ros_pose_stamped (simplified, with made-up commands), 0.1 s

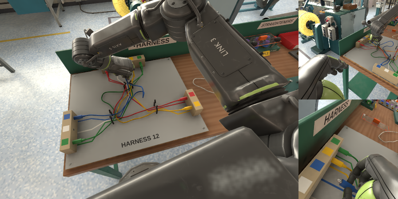R 524 -88 41, 24 -2 -97, -12 -99 -1, 0, tips 18 36 105, 19 57 108, 6 45 63, -10 43 56, -22 42 51. L 395 457 257, -34 -51 -79, -77 64 -8, 96, tips 15 12 123, 21 -106 124, 4 -106 125, -13 -107 122, -28 -104 102. Base. Head -23 57. Camera 88 -24 486, 51 -22 -84, -39 -92 0
right_pose: {position: {x: 0.5244, y: -0.0883, z: 0.0409}, orientation: {x: 0.990, y: -0.061, z: 0.124, w: 0.004}}
right_gripper: {position: 0.0000}
right_thumb: {thumb_x: 0.0182, thumb_y: 0.0363, thumb_z: 0.1050}
right_index: {index_x: 0.0185, index_y: 0.0568, index_z: 0.1075}
right_middle: {middle_x: 0.0062, middle_y: 0.0451, middle_z: 0.0626}
right_ring: {ring_x: -0.0100, ring_y: 0.0433, ring_z: 0.0557}
right_little: {little_x: -0.0216, little_y: 0.0415, little_z: 0.0511}
left_pose: {position: {x: 0.3948, y: 0.4570, z: 0.2574}, orientation: {x: 0.391, y: -0.863, z: 0.170, w: 0.272}}
left_gripper: {position: 0.0960}
left_thumb: {thumb_x: 0.0150, thumb_y: 0.0120, thumb_z: 0.1231}
left_index: {index_x: 0.0211, index_y: -0.1057, index_z: 0.1242}
left_middle: {middle_x: 0.0040, middle_y: -0.1062, middle_z: 0.1253}
left_ring: {ring_x: -0.0125, ring_y: -0.1069, ring_z: 0.1215}
left_little: {little_x: -0.0281, little_y: -0.1044, little_z: 0.1022}
base: {forward: 0.0000, left: 0.0000, turn_left: 0.000}
head: {pan: -0.398, tilt: 0.989}

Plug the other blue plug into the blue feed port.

right_pose: {position: {x: 0.5334, y: -0.0916, z: 0.0357}, orientation: {x: 0.993, y: -0.063, z: 0.096, w: -0.009}}
right_thumb: {thumb_x: 0.0211, thumb_y: 0.0569, thumb_z: 0.0921}
right_index: {index_x: 0.0245, index_y: 0.0348, index_z: 0.0905}
right_middle: {middle_x: 0.0063, middle_y: 0.0443, middle_z: 0.0630}
right_ring: {ring_x: -0.0102, ring_y: 0.0436, ring_z: 0.0555}
right_little: {little_x: -0.0212, little_y: 0.0415, little_z: 0.0511}
left_pose: {position: {x: 0.3949, y: 0.4569, z: 0.2574}, orientation: {x: 0.391, y: -0.863, z: 0.170, w: 0.272}}
head: {pan: -0.397, tilt: 0.988}
